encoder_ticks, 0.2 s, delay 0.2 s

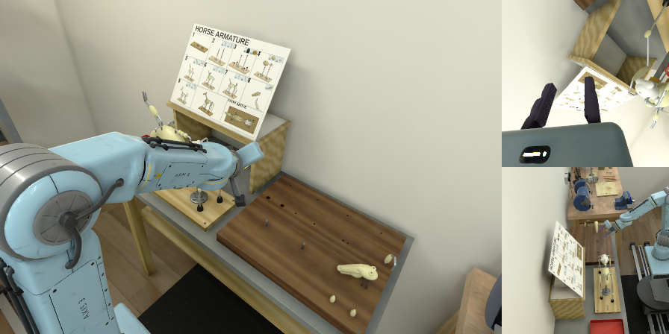R joints -67 2 -58 122 -74 -6 31, 550 98 246, 83 20 -53, -53 60 -60, 46. Torso joints 463. Base. Camera 66 -282 714, 64 47 -61, 62 -78 6
1281,2065,1384,3438,1201,1985,2401,46,463,0,0,2048

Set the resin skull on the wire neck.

1294,2068,1370,3448,1226,1952,2351,46,463,0,0,2048
